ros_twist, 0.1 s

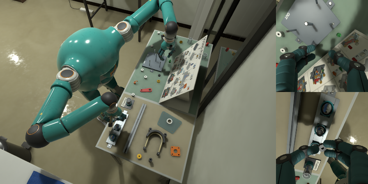R 386 -219 89, 0 0 -100, -81 -58 -1, 9, tips 0 -14 129, 12 11 130, -12 12 131. L 376 323 112, 0 0 -100, 55 84 0, 30, tips 0 24 145, 12 -23 147, -12 -23 147. Base. Camera 690 -416 965, -30 41 -86, 81 59 0

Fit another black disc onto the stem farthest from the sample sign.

right_twist: {linear: {x: 0.067, y: -0.155, z: -0.022}, angular: {x: -0.01, y: -0.01, z: -0.31}}
right_gripper: {position: 0.000}
right_thumb: {thumb_x: 0.000, thumb_y: 0.000, thumb_z: 0.000}
right_index: {index_x: 0.000, index_y: 0.000, index_z: 0.000}
right_middle: {middle_x: 0.000, middle_y: 0.000, middle_z: 0.000}
left_twist: {linear: {x: 0.000, y: 0.000, z: 0.000}, angular: {x: 0.00, y: 0.00, z: 0.00}}
left_gripper: {position: 0.030}
left_thumb: {thumb_x: 0.000, thumb_y: 0.000, thumb_z: 0.000}
left_index: {index_x: 0.000, index_y: 0.000, index_z: 0.000}
left_middle: {middle_x: 0.000, middle_y: 0.000, middle_z: 0.000}
cmd_vel: {linear: {x: 0.000, y: 0.000}, angular: {z: 0.00}}
